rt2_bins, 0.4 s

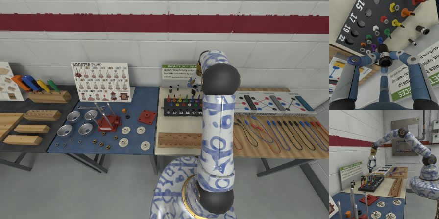R 657 -35 186, 27 0 -96, 93 24 26, 26, tips 0 -19 146, 20 11 146, -18 10 146. Base. Camera 17 153 727, 63 2 -78, 3 -100 0

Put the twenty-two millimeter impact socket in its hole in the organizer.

0 90 73 107 127 131 116 235 128 128 128 128 128 128 128 128 128 128 128 128
